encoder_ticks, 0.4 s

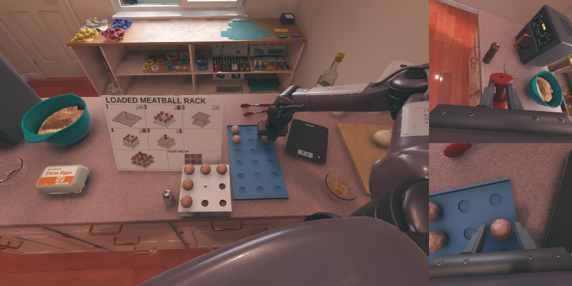R joints 88 63 -124 84 -43 -10 -41, 517 -452 32, 26 -14 -96, -46 -89 0, 52. L joints 119 97 -103 121 -77 -34 -8, 481 504 346, 61 42 -67, 77 -51 38, 21. Torso joints 902. Base. Head -23 53. Camera 124 -29 691, 55 -24 -80, -40 -92 0
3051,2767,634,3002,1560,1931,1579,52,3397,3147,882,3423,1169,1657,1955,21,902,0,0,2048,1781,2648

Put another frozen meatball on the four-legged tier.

3037,2759,633,2991,1572,1931,1579,34,3397,3148,882,3423,1169,1657,1955,9,902,0,0,2048,1781,2647
